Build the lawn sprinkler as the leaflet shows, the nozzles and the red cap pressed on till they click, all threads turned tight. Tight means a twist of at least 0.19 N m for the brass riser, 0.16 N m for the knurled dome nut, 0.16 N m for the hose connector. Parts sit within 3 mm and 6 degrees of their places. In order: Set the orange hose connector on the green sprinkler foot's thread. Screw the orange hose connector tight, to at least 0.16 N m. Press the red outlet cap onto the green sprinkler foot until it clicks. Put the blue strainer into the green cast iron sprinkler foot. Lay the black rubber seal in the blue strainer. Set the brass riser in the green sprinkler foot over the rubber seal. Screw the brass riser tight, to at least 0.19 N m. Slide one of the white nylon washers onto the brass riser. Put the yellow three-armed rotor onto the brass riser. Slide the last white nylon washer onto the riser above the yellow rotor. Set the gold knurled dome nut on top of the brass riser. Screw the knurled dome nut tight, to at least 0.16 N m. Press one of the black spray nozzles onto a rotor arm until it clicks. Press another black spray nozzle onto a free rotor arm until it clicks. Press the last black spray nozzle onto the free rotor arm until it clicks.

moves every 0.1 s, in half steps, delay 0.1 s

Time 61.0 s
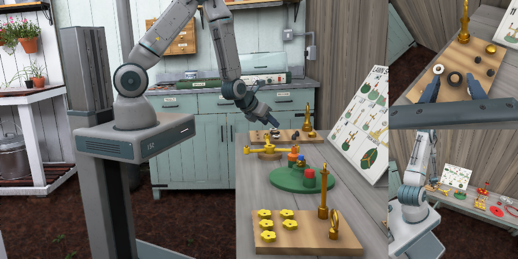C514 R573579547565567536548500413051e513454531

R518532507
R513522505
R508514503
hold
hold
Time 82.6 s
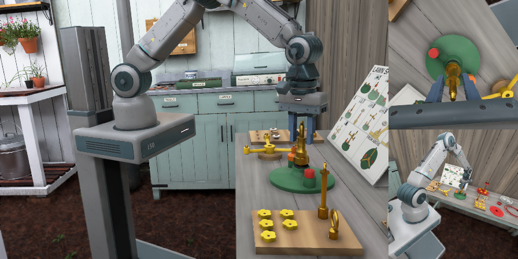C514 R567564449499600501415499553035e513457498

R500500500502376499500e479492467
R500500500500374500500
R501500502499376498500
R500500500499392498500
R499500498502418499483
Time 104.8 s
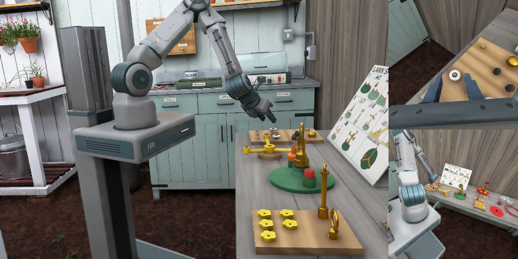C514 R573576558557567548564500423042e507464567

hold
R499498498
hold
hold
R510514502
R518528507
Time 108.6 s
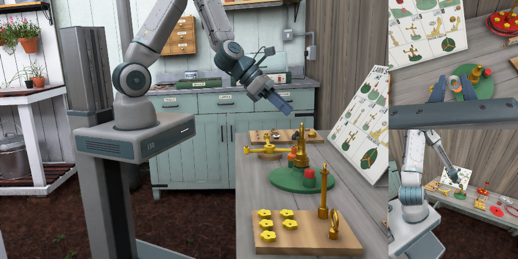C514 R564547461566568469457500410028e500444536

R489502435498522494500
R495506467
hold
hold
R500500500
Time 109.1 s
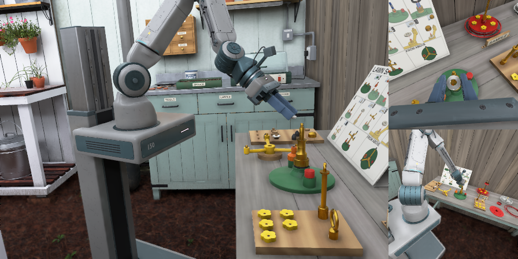C514 R563547452564566462449500414028e505447534

R502502499
R512504493
R524508485
R531510480
R526512480
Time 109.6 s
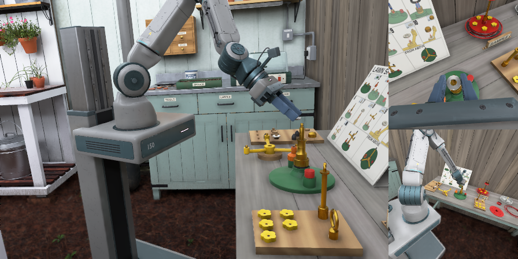C514 R567548449564567462449500414028e508449532

R517516488
R507524495
R500526500
R498520501
hold
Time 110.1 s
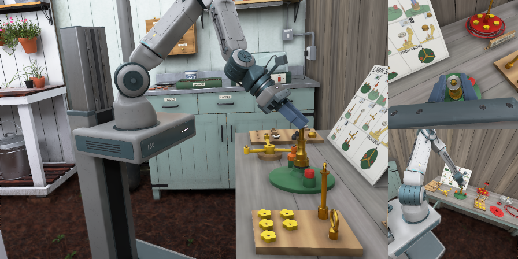C514 R569554448564566462449500414028e514454532

hold
hold
R500514500
R500528500
R500536500
R500530500
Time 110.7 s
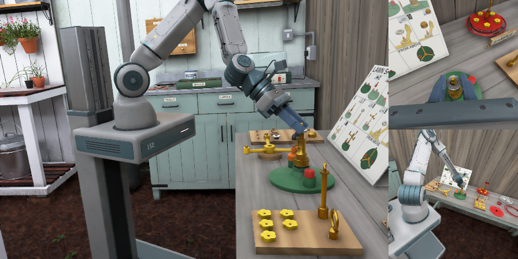C514 R569557448564566462449500414028e517458532

R498520501
hold
hold
hold
R500498500500500500512
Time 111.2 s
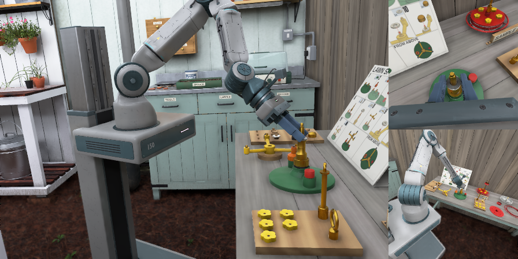C514 R569561448564566462449500414028e519460532

hold
hold
R500500500
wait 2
R487482510
R470468522501500502503
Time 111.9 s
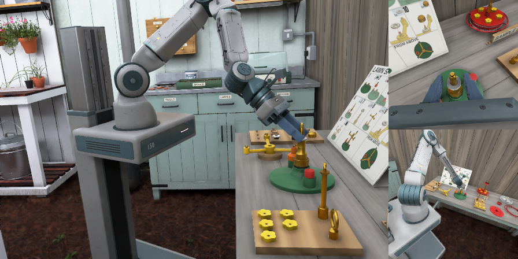C514 R568560448564566462449500414040e518459533

R447480549503496507500e454456524
R432508570505492511504e459468531
R428528592506490515500e462474538
R434534600507488517500e464478542
R463536612510488518500
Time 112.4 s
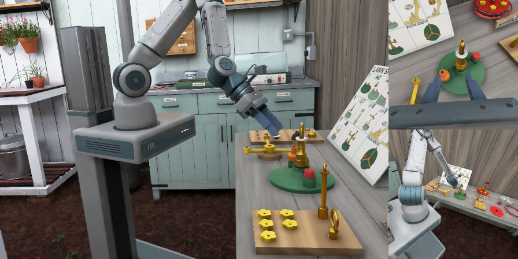C514 R552561467560574468454499411047e507450541

R495538620510486518500
R516536624509486516500
R522532617508488514500
R523534588507492510500
R521534554503494507500
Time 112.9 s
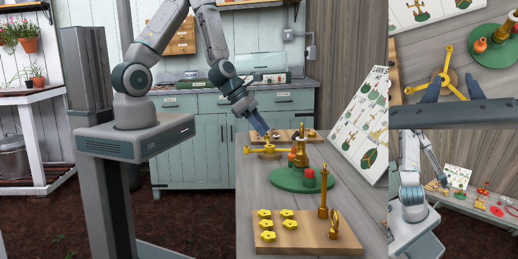C514 R554570495553583480464500407047e501449552

R514524522
R506508508
hold
hold
R508516494
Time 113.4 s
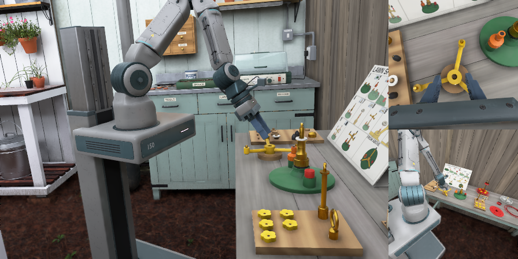C514 R556573498551584481465500406047e503451553

R516532491
R518540490
R515536494
R509524496
R506516498
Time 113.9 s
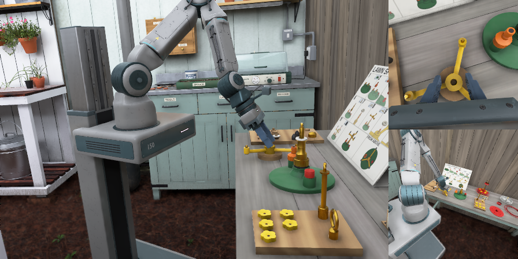C514 R560581497552584481465500406047e511460555

hold
hold
hold
R500500500502500499460
R500500500502500499460
R500500500500500500460
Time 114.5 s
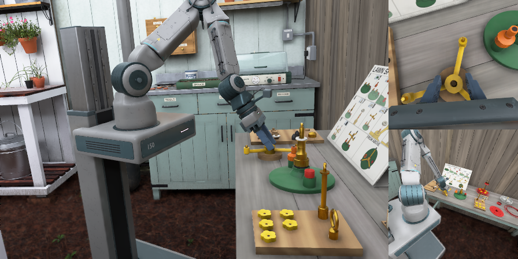C514 R560582497552583481465501406035e512461555

R500500500500500500490
R500500500500500500490
R499500498500500500490
hold
R500500500
hold
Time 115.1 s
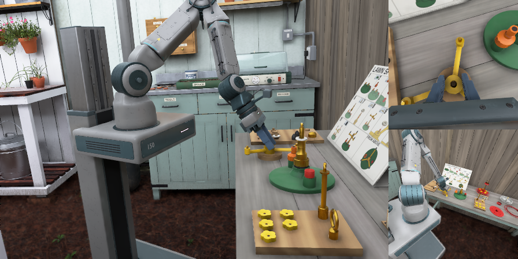C514 R560582496552583481465500406033e512461555

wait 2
R500476500
R500452496500498500500
R499436478501490502500
R500434459502478504500e457434420
R501426436502466504500
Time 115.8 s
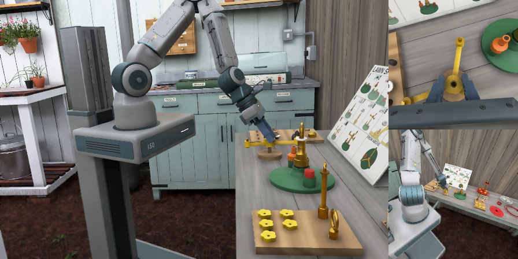C514 R560573494552584484470500405033e504449545

R500418419500458504500
R501414410501454502500
R499416411500452500500e477476425
R498418414499452498500e492492445
R498424418499454498500
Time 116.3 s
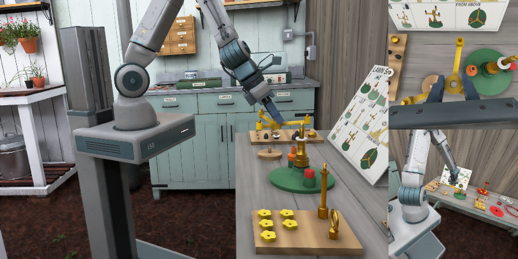C514 R560552474553585504507501400033e496440523

R496450434501464497500
R497478453501476497500
R499494478501488497500
R501498493
hold
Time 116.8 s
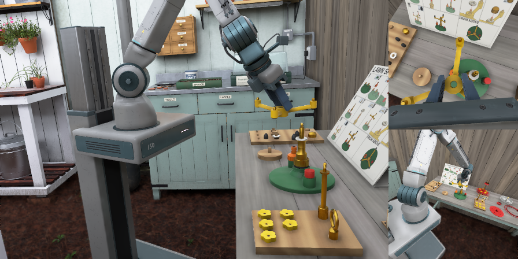C514 R560543461552583517530501405033e498442515

hold
hold
hold
R513504486
R526506469
R535510459
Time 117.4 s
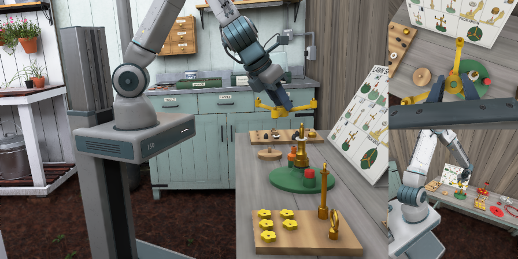C514 R562543460552583517530501405033e501444513

R533508460501500497500
R532506462
R529508466
R518516477
R505522491
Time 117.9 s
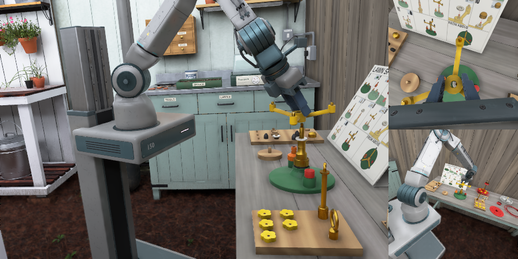C514 R570546450553583518530501405033e509451507

R500522500
R498520501e513512501
R500522500
R500528500
R500528500
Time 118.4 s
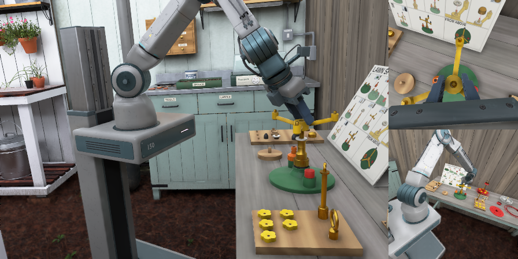C514 R570552450553583518530501405033e512454506

R500528500
R500516500
R498506501
hold
hold
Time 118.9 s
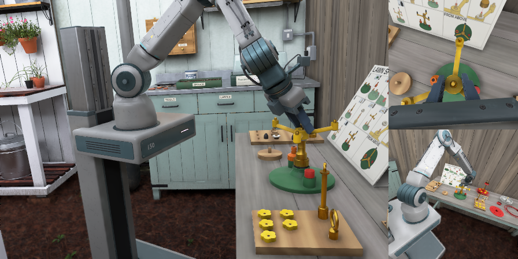C514 R570556450553583518530501405033e513455505

R500500500500500500513
hold
hold
R500500500
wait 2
R498480505
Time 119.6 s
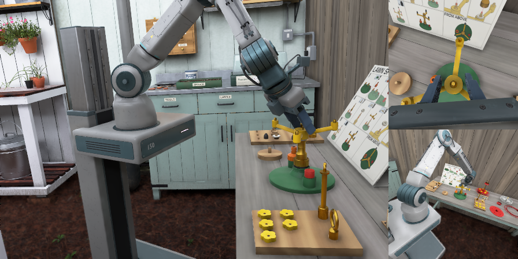C514 R570556450553583518530501405046e513455505

R501464517
R523470549500500496500
R553496582503500492497
R572512602502500490500e506498550
R574516605502500490500e510502553
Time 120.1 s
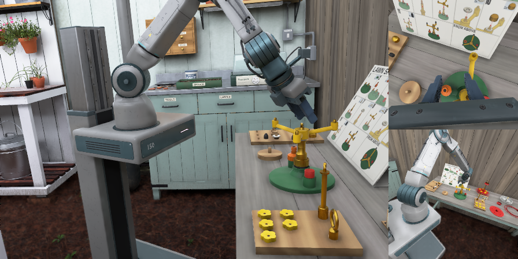C514 R579553464557580518530501405043e511451513

R565520611502500490500e509504551
R554526616502500490500e505504548
R534532620502500490500e500500550
R512532625503500492500e495498550
R486532624503500492500e487492551
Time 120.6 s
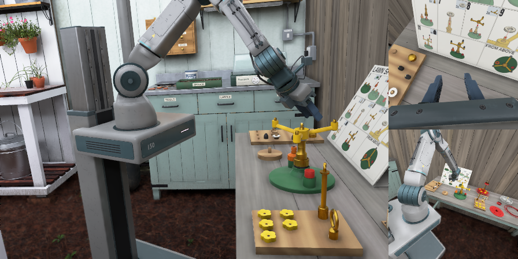C514 R590559494563575520530500405043e511452526

R464532620503498492500e484492555
R446536612503498492500e483496557
R435540608504500489500e487502562
R428544605504500489500e492510567
R430544600503500492500e496518571
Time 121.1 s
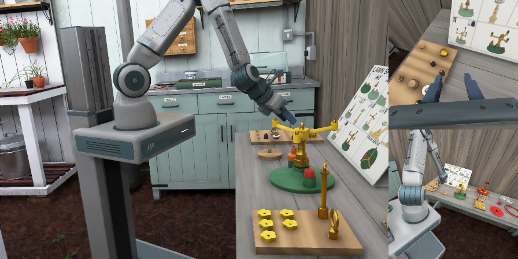C514 R576569523569569522531500405043e508451542

R451540578502500495500e503524564
R475534554
R491522525501500497500
hold
hold
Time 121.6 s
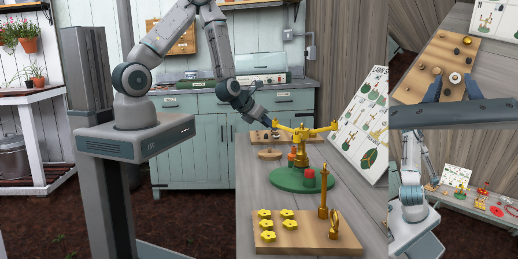C514 R569576535571567523531500405043e509456552

hold
R512514502
R520528502
R525536502
R520532502
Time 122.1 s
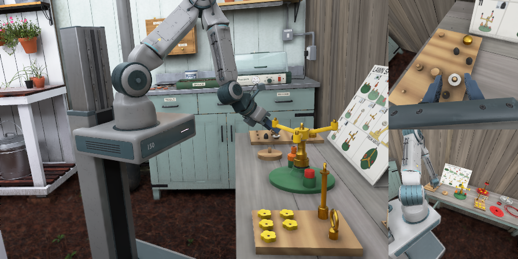C514 R573580535571567523531500405043e513461553

R514522503
R508514503
R503506503
hold
hold
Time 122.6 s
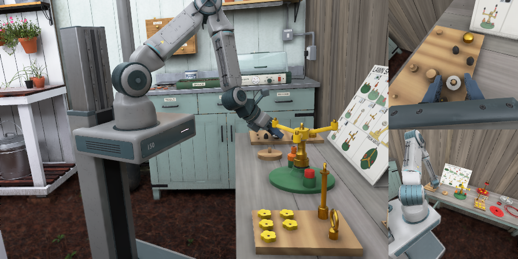C514 R575584536571567523531500405043e516464554

R500500500500500500481
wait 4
R500500500500500500496
hold
hold
R499476498
R500452496
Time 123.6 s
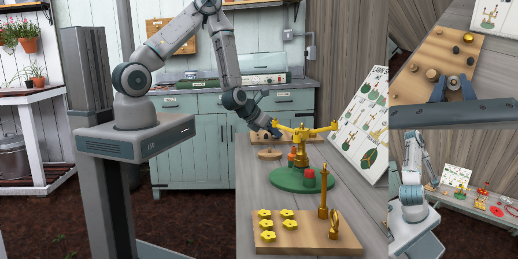C514 R575584536571567523531500405027e515463554

R497436477501504502500
R494434455501510502500
R490434421500518500500
R486438395499522498500e463452450
R485446378500526500500e472462449
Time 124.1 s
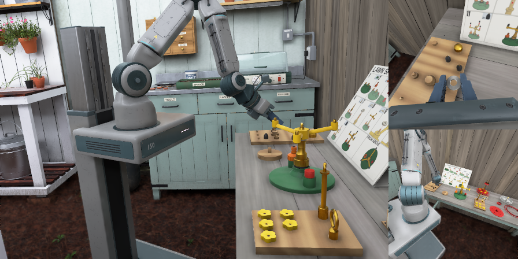C514 R573568525572567517523500403026e504449543

R484454376500528500500e475468447
R484458376500528500500e475472447
R484458376500528500500
R483456374498528501500
R483456374498528501500
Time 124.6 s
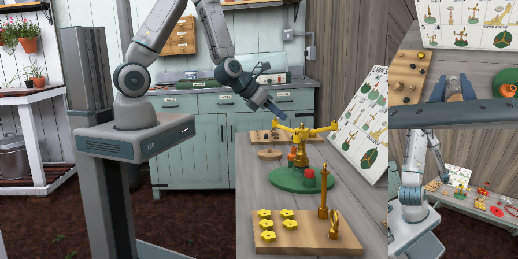C514 R569556493574567499499501400026e498441530

R482462377498528501500
R482468377501528502500
R481472380501526502500
R483474383500526500500e502502469
R487488408499520498500
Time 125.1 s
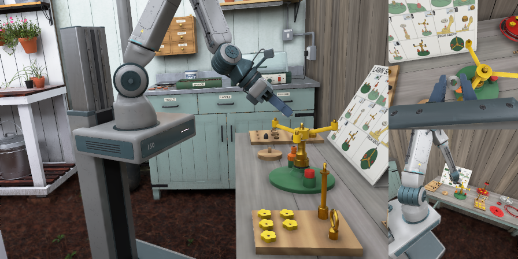C514 R564547462571568482475501403026e494439519

R491502439499514498500
R496506469
hold
hold
hold
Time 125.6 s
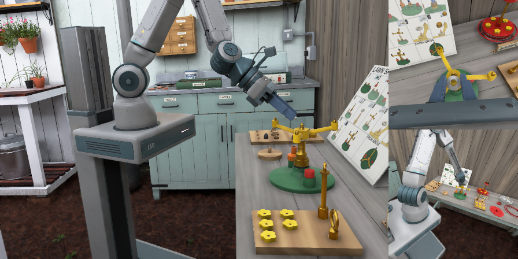C514 R563547451570567476467500406026e497441517

hold
hold
R513506494
R527510491
R534512488
R528510488
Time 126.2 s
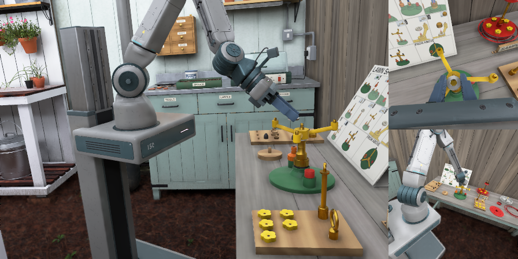C514 R566548450570567476467500405026e501443516

R516516491
R507524497
R503522501
R498514501
R498506501
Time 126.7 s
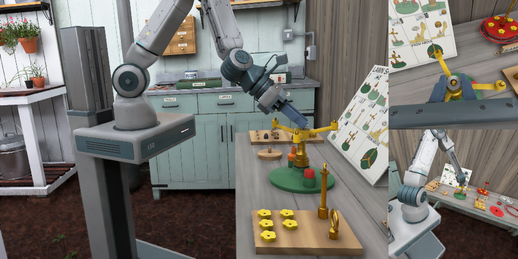C514 R569553448570567476467500406026e506447515

hold
hold
hold
R500500500500500500513
hold
hold
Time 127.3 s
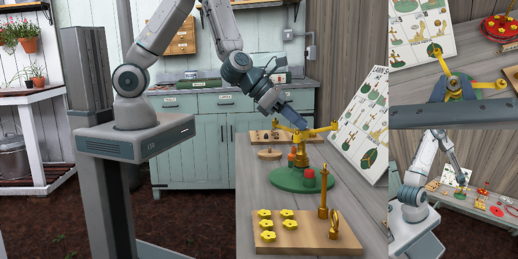C514 R569553448570567476467500406039e506447515

hold
hold
hold
R489482509497498503500
R476468525492490506500
R475476563476470515500
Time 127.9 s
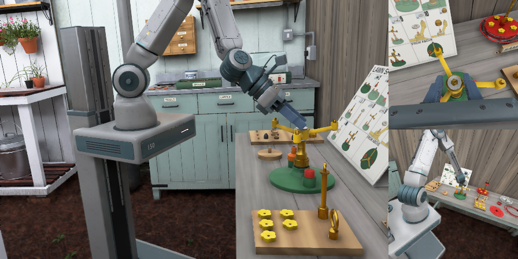C514 R567550450569568476470497405039e502444517

R484504598458452524500e475482569
R492520623449438524500e492496588
R493522629447430518500e496506593
R494526627449426518500e496512591
R500532626449424522500e496518591
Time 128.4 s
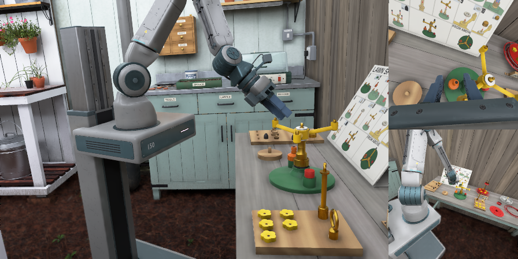C514 R564554479568571483524457413039e498443537

R514536624448422527500
R525538618450422530500
R538538603452422536500
R547538593456422540500
R554534575464428537500e524526520
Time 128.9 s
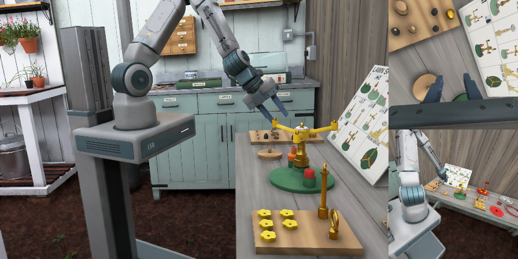C514 R571563508553585493581447474039e498448553

R555528557471438534500e536544539
R553526551476442534500e543562554
R564528553478434540500
R578534556479422546500
R592536556482414549500
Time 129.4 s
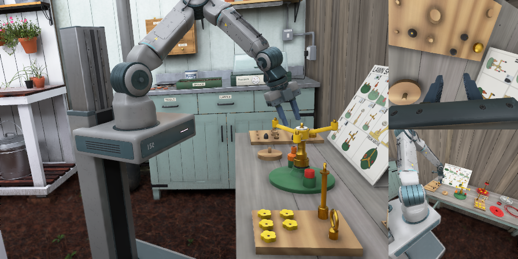C514 R587571523525597497590478537039e511465563

R595536559490410543500e590610481
R582534550498422531500
R559536536502444519500
R533526521503468507500
R513512510
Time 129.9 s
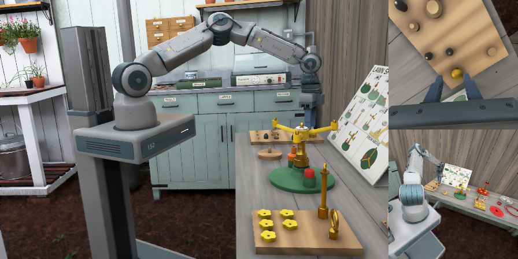C514 R605580533500600499558501582039e528486558

R503500503502498499500
hold
hold
R502512499
R504532498
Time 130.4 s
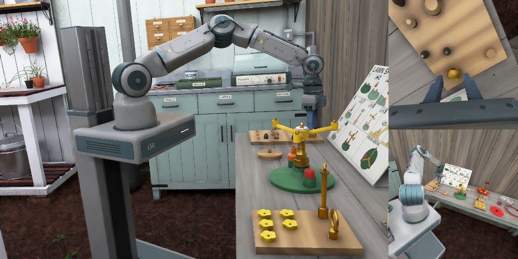C514 R605581534500600500557500582039e528487557

R506540498
R504528498
R500512500
hold
hold
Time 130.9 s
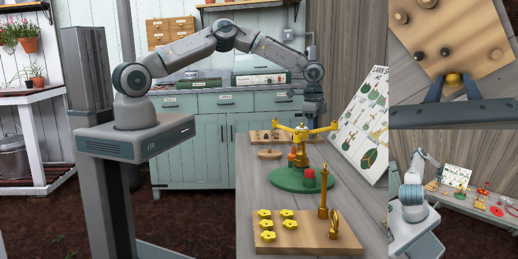C514 R606587534500600500557500582039e530490557

R500500500500500500461
hold
hold
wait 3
R498476496500496500500
R492452486500486500500
